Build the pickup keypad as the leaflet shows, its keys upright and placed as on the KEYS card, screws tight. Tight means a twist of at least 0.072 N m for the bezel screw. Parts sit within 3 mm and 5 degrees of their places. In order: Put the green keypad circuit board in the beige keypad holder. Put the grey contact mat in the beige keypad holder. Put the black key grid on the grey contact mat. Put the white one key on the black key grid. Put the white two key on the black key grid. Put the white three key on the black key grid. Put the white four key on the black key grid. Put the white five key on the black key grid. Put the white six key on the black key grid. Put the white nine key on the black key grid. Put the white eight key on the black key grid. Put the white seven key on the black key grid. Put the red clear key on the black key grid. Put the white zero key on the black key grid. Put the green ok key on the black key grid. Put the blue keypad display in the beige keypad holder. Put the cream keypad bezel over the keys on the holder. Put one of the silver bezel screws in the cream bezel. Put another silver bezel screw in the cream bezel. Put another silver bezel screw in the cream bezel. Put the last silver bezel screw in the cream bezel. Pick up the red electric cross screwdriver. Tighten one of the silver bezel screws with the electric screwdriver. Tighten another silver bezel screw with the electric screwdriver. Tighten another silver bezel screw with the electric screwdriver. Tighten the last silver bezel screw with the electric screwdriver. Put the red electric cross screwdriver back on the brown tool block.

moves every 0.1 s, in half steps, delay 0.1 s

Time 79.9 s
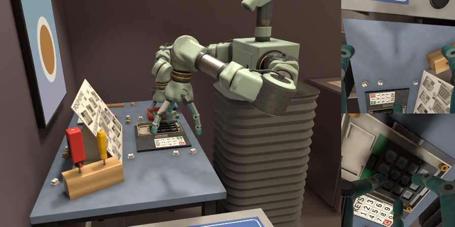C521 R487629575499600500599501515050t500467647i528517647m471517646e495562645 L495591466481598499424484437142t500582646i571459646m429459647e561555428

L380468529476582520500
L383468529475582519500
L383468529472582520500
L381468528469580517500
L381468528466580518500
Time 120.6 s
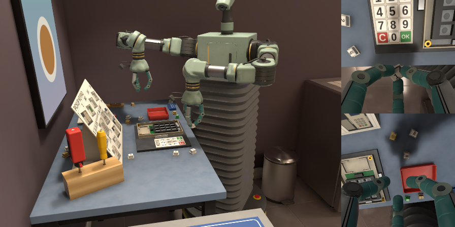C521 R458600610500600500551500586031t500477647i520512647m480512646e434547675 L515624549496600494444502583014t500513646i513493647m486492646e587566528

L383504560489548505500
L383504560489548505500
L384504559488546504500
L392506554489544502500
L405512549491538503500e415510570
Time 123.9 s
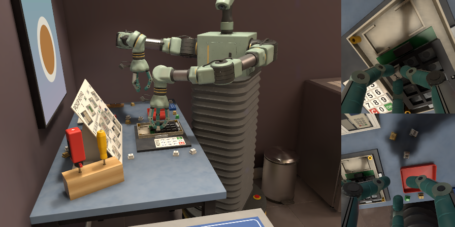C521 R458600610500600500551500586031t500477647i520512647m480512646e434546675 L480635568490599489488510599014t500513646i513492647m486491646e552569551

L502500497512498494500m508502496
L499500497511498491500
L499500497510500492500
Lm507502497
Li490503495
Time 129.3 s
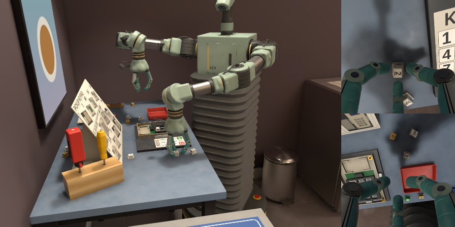C521 R458600610500600500551500586031t500477647i520512647m480512646e434547675 L500641515500600500457500590031t500523647i520488647m480488647e566572539

hold
hold
Lt500495500i496502500m504502500
Lt500494500i495503500m504503500
Lt500494500m504503500
Lt500494500i495503500m505503500
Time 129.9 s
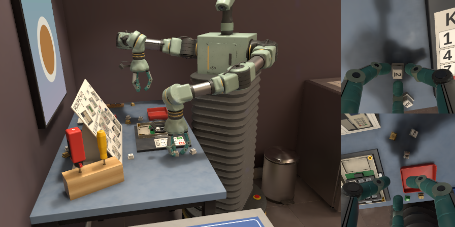C521 R458600610500600500551500586031t500477647i520512647m480512646e434547675 L500642515500600500457500590025t500520647i518490647m482490647e566572539

Li495503500m505502500
Lt500497499i497502499m503501499
Lt500495497i493504496m506503497
Li493505495m505503496
Lt500493497i492506496m506504497
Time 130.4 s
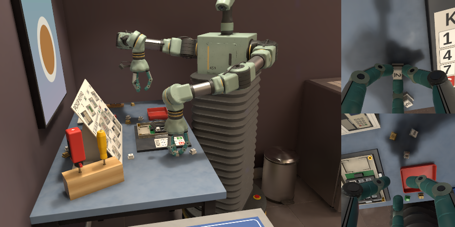C521 R458600610500600500551500586031t500477647i520512647m480512646e434547675 L500642515500600500457500590015t500515647i514491647m487493646e566572539

Lt500495499i495505498m503502499
hold
Li495505497
hold
hold
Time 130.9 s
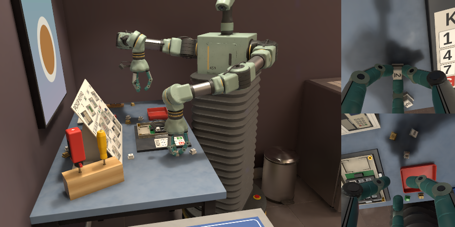C521 R458600610500600500551500586031t500477647i520512647m480512646e434547675 L500642515500600500457500590014t500515647i514491647m488493646e566572539

L505494503
L505476503
L503458507500496500500
L495450525499478502500
L484456552498456503500
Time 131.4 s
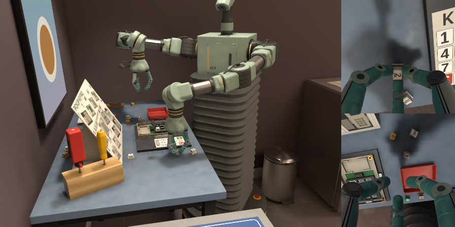C521 R458600610500600500551500586031t500477647i520512647m480512646e434547675 L500639516500600500457500590014t500515647i514491647m488493646e567570539

L473466581495432507500e499502502
L468476599494416508500
L464480609493408510500i495506497m503501499
L462482612495404511500t500494497i494507496m504502498
L460482611496404512500i493507496m505502498
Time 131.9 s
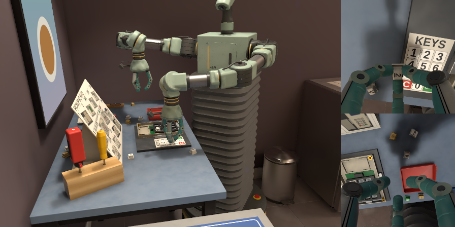C521 R458600610500600500551500586031t500477647i520512647m480512646e434546675 L495632531497600496422500562014t500515647i514491647m488493646e567569538

L460482611498402513500
L462482612500402514500t500494497
L462480612499402516500e451502539
L462482612500404517500m504503498e446492543
L461482609500406517500e443482548
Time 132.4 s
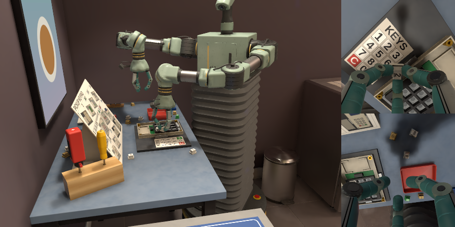C521 R458600610500600500551500586031t500477647i520512647m480512646e434546675 L486629554492599490400492497014t500514647i514492647m489492646e560572544

L464488602500414517500e444480549
L470496586501426516500e451490546
L482514558502450511500
L493528532503472507500
L499526512i494506496m502502499e493514510
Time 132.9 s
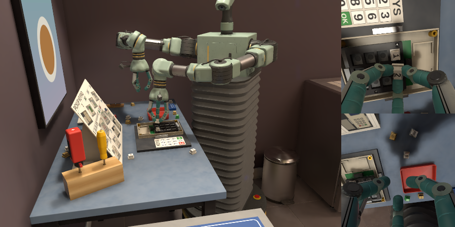C521 R458600610500600500551500586031t500477647i520512647m480512646e434547675 L479628573489598485419482444014t500514647i514492647m488493646e550570553

Lt500495498i495506497m501501500
hold
Li494506497
L503498502m502501499
hold
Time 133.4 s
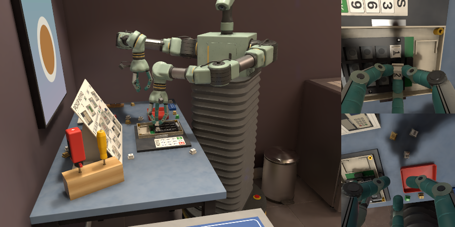C521 R458600610500600500551500586031t500477647i520512647m480512646e434546675 L478632575488598485422481440015t500514647i514492647m488492647e549571554

L503502499500498500500
L503506499501494498500
L501510498504494498500
L503510499
L503508499
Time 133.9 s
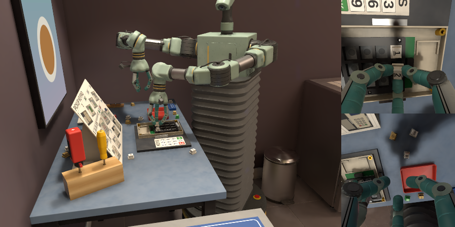C521 R458600610500600500551500586031t500477647i520512647m480512646e434546675 L478633575489598485424482438014t500514647i514492647m488492646e549572555

L503506502
hold
L504500505
L505498506502498501500
L505498506503500502500
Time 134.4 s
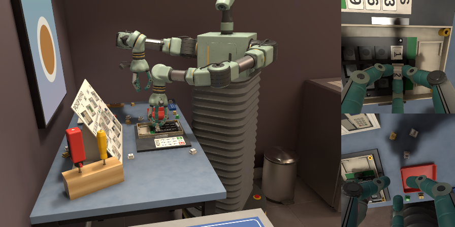C521 R458600610500600500551500586031t500477647i520512647m480512646e434546675 L478635575490599486424483437014t500514647i514492647m488492646e549573555

L507500505506500502500
L506500502510500500500
L506500499511500498500i493506496m502502499
L504500498513498495500t500494497i492506495m503503498
L501502498513500492500t500493497
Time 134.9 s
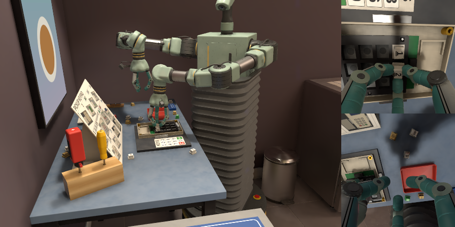C521 R458600610500600500551500586031t500477647i520512647m480512646e434546675 L479635575489599491424486436014t500515647i514493647m488493646e550574554

L499500497511500491500
L500500500509500494500m503501499
hold
L502498501t500494497i493505496m501501499
Li493505497
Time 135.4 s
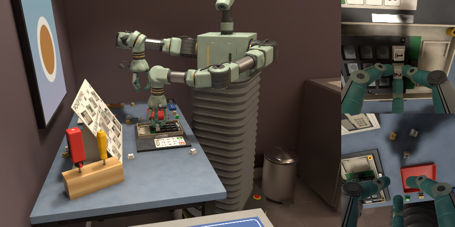C521 R458600610500600500551500586031t500477647i520512647m480512646e434546675 L478635575494600498424494435014t500515647i514492647m489493646e549575555

Li493505496
Lt500493497i492506496m502502499
Lt500495498i493505497
Lt500498499i498502499m501501500
Lt500501500i501500500m499500500
Lt500502500i502499500m498499500
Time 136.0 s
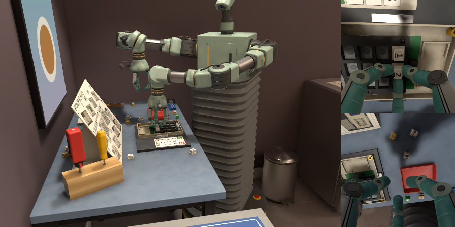C521 R458600610500600500551500586031t500477647i520512647m480512646e434546675 L478636574494600498424495435014t500515647i514492647m488493646e549575555

Lt500503500i503498500m497498500
Lt500503500i503498500m496498500
Li503498500m497498500
hold
hold
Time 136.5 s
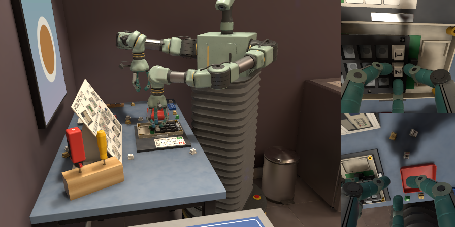C521 R458600610500600500551500586031t500477647i520512647m480512646e434546675 L478636575494600498424495435023t500519647i518490647m484491646e549575555

hold
L504496501
L504492501
R501498503 L504486501
R483504515500504500500 L504472501t500501500i499500500
R458512529500510500500 L508460498500498500500m499500501
R428520552500516500500 L533452491500488500500
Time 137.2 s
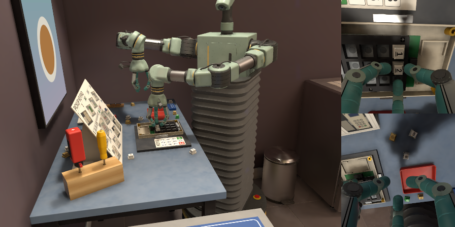C521 R455601611500600500552500585031t500477647i520512647m480512646e434548678 L478632574494600498424495435025t500520647i518490647m484490646e549572555

R405528568500520500500 L564452481500478500500
R391532578500522500500 L599458469501466498500m499500500
R388534578502524501500 L623464463503458499500e593502421
R386534577501524503500 L636468458504452498500e608510421
R385536579501524503500 L639470457504450498500
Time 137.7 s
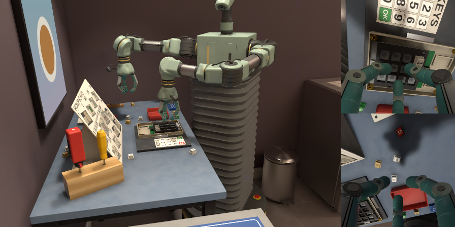C521 R436607625501600500564500577031t500477647i520512647m480512646e436553693 L494625569495600498438495421025t500520647i518490647m482490647e560569544

R384536580501524503500 L639470457504450498500
R383536582502524501500 L638470459504452498500
R383536582502524501500 L638470459504452498500
R384534580499522502500 L639470457504452498500
R385534579499524502500 L639472457504450498500
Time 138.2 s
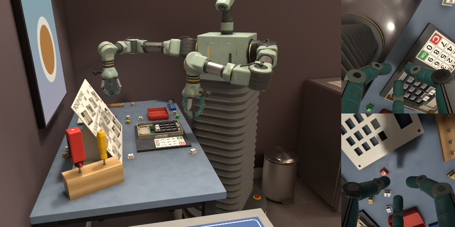C521 R409616643501600500577499564031t500477647i520512647m480512646e440559706 L525618559496600499473497404025t500520647i518490647m482490647e589571528

R385534579501524503500 L640472458502450497500
R385534579501524503500 L639470457502450497500
R382534579501524503500 L639470457502452497500e637498488
R383534578501524503500 L639470457501452498500
R387532575501522503500e477496435 L638472459501452498500
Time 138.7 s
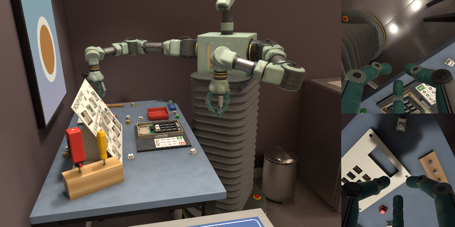C521 R387623659501600500586499551031t500477647i520512647m480512646e440560706 L550613550497600499505499400025t500520647i518490647m482490647e612570523

R404526565501518503500e476496430 L638470459501450498500
R424518550501516503500e478498429 L638470459504450498500
R455510530e483504447 L638470459502450497500
R479504512e490504469 L638472459502452497500
R495498504e495502487 L638470459501452498500
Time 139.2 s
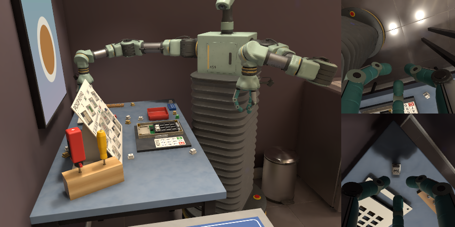C521 R370628670501600500592499540031t500477647i520512647m480512646e436560694 L579607541498600500540500408025t500520647i518490647m482490647e643568527

Re497500493 L638470459501452498500
L638470459501452498500
L635470459501452498500
L616474466501458498500
L591480473499468497500
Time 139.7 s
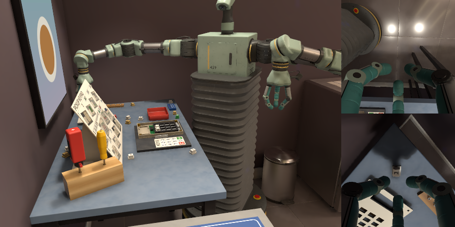C521 R369628670500600500592500540031t500477647i520512647m480512646e436560692 L607601531499600500569501427025t500520647i518490647m482490647e672563540

L556488483499482497500
L527494492
L509498497500496500500
hold
L502498501
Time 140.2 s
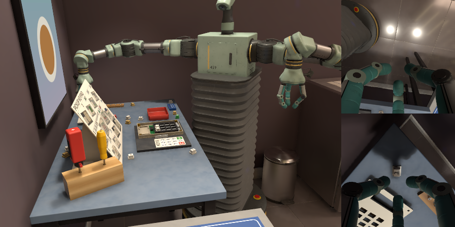C521 R369628670500600500592500540031t500477647i520512647m480512646e435560692 L616599528500600500576500436025t500520647i518490647m482490647e680561548

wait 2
R504496501
hold
R504496498
hold
L502498501
hold
R503496502
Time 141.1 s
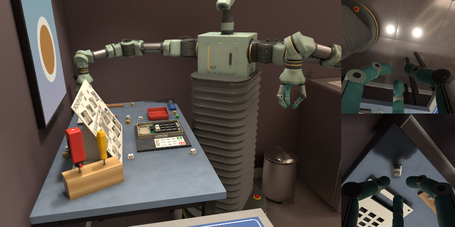C521 R369628670500600500592500540031t500477647i520512647m480512646e435560692 L615599528500600500577500436025t500520647i518490647m482490647e680561548

hold
R503496502500508500500
R502496501500524500500
R501496503500546500500
R498496503500568500500
R497496505500584500500
